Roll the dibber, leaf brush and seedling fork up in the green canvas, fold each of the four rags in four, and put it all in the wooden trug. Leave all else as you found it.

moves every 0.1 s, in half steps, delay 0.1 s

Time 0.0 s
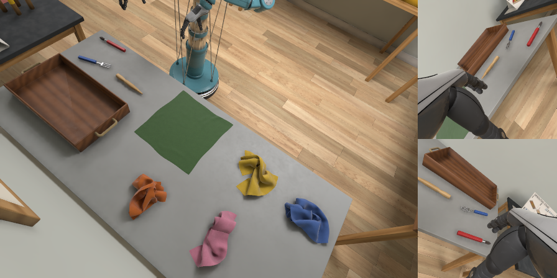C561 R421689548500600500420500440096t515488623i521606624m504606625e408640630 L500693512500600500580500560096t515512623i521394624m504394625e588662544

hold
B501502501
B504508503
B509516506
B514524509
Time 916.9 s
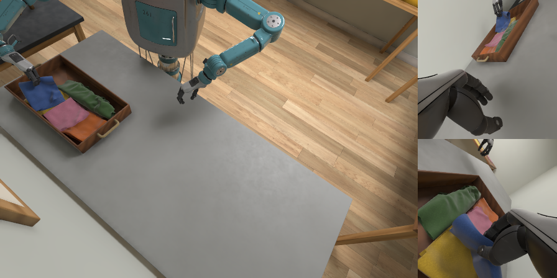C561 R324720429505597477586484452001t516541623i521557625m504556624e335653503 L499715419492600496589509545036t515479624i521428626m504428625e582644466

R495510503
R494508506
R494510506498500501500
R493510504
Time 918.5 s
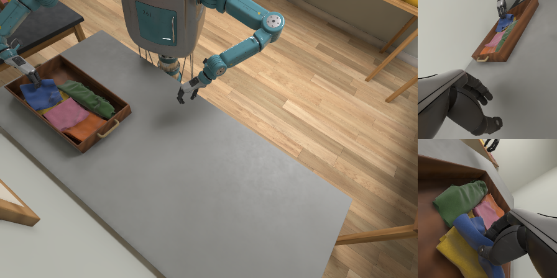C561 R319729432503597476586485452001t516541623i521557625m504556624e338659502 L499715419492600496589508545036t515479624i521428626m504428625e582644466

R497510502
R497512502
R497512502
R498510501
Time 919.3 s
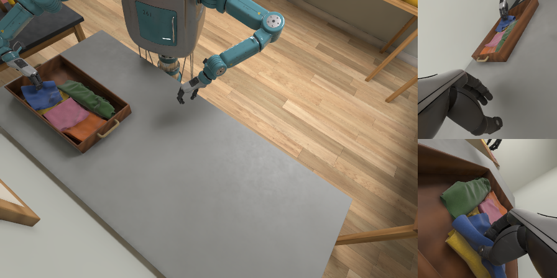C561 R318733434502597475586485452001t516541623i521557625m504556624e341663499 L499715419492600497589508545036t515479624i521428626m504428625e582644466

hold
hold
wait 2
R498500501
R493498504t500507498i500494498m500499500
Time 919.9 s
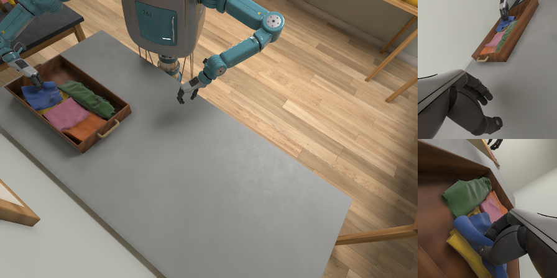C561 R318734434502597474586485452001t516541623i521557625m504556624e341663499 L499715419492600496589509545036t515479624i521428626m504428625e582644466

R490496507501500497500t500501500i500498499m500501500
R490490507502502499500t499489502i500508501m500509501e502500492
R495486503t499481502i500516501m500515501e479478519
R496478505t499478501i500518500m500515500e469466533
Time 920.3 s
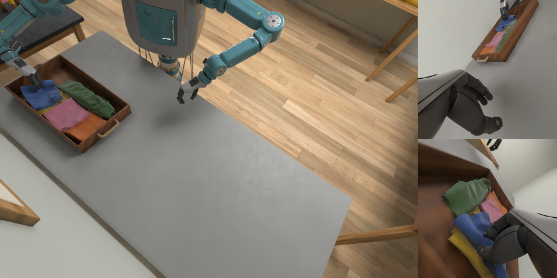C561 R317733435503597475586485452004t516539623i521558625m504559625e343664496 L499715419492600497589508545036t515479624i521428626m504428625e582644466

R498474504503502501500t500496500i500501500m499500500e472468531
R499466503504504499500t500499500i500499500m500499500e474464532
R502458503504504499500t500497500i500503500m500504500
R511444512508508502500t500492500i500509500m500509500
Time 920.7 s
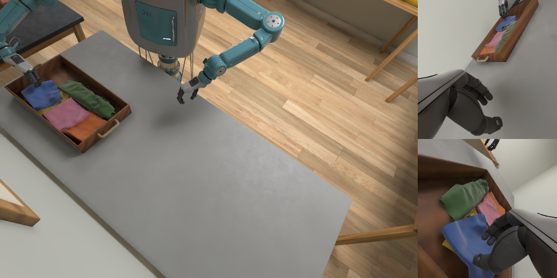C561 R316728435502597477585486450028t515525624i521568626m504568625e336657503 L499715419492600497589508545036t515479624i521428626m504428625e582644466

R519432521513510501500m500508500
R527426530514512500500
R535430534513512498500i500501500m500501500
R538440535511514498500t500494500i500505500m500505500
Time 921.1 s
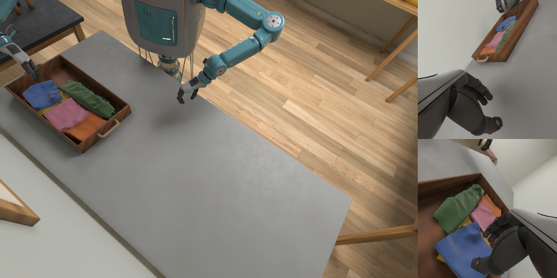C561 R319715440500599484582491443044t515517624i521577625m504576625e330645516 L499715419492600496589509545036t515479624i521428626m504428625e582644466

R538450535509514499500m500505500
R536458536508514497500
R536464536508514497500
R534472533507512496500
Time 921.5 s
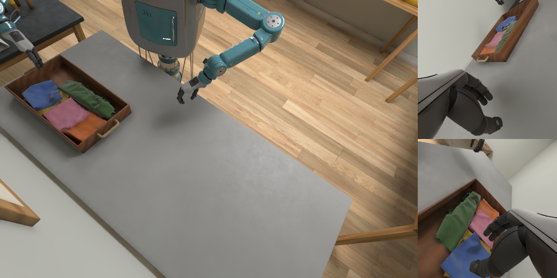C561 R327704447499600491575495435054t515512624i521581625m504581625e327640530 L499715419492600497589509545036t515479624i521428626m504428625e582644466

R531480528505510497500
R518488517
R507496507
R500500500502500499500
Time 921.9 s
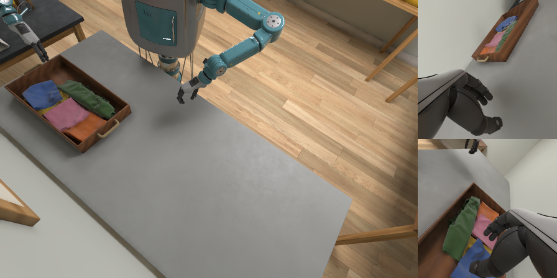C561 R333699453500600494570496429055t515512624i521581625m504582625e327640539 L499715419492600497589509545036t515479624i521428626m504428625e582644466

hold
hold
R514498514500504500500t500495500i500505500m500505500 L502496499t500505500i500494500m500494500
R529496529502508499500t500490500i500510500m500510500 L502492499t500511500i500488500m500488500
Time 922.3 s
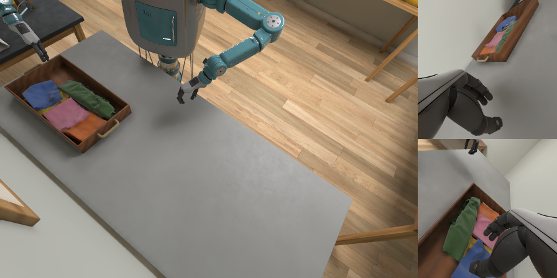C561 R333699453500600495570497429055t515512624i521581625m504582625e327640539 L499715419492600497589508545036t515479624i521428626m504428625e582644466

R541496540502512499500 L503488501t500516500i500484500m500484500
R547496545501514497500i500506500m500506500 L503486501t500515500i500486500m500485500
R554496551501516497500 L503486498
R556494554501516497500 L503484498i500496500
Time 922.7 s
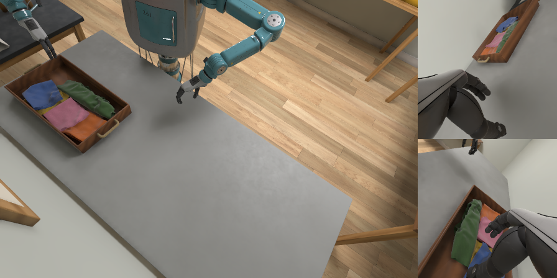C561 R340699461500600496565497424073t515503624i521591626m504591625e328642549 L500713419492600496589509545065t515493624i521412626m504413626e583643466

R557494556502516499500 L503484498
R557494556502516499500e526518567 L503484498
R555496552502516496500e526518560 L503484498
R551496547502514496500e526518553 L503484498
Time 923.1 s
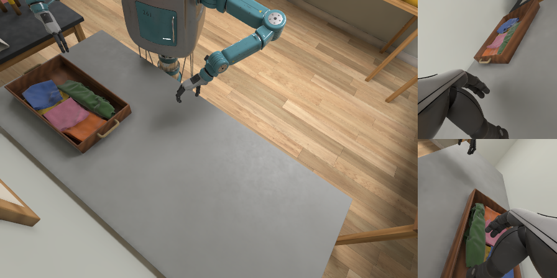C561 R352697472500600496555497416075t515502624i521592626m504592625e332645563 L500710419492600497589509545074t515498624i521409626m504408626e584643467

R542496541502512499500e523508545 L502488499
R535496534502510499500e520504537 L502492499
R521498520e512502521 L502494499
hold
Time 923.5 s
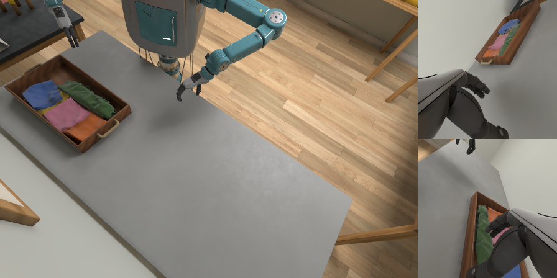C561 R361697481501600497547497412075t515502624i521592626m504592625e337647573 L501707418492600496589509545074t515498624i521409626m504408626e584642468

hold
hold
R500500500500502500500
hold
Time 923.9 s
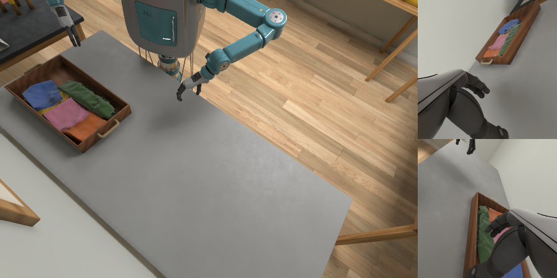C561 R362697482502600497546497411075t515502624i521592626m504592625e338647574 L501707418492600496589509545074t515498624i521409626m504408626e584642468

hold
hold
hold
hold
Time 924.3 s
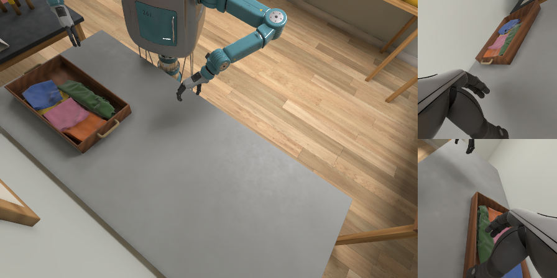C561 R362697482502600497545497411075t515502624i521592626m504592625e338647574 L501707418492600496589509545074t515498624i521409626m504408626e584642468

hold
hold
hold
hold
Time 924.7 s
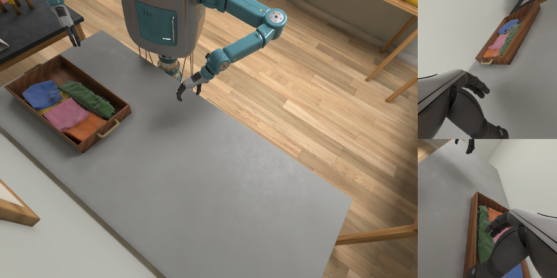C561 R362697482502600497545497411075t515502624i521592626m504592625e338647574 L501707418492600496589509545074t515498624i521409626m504408626e584642468

done
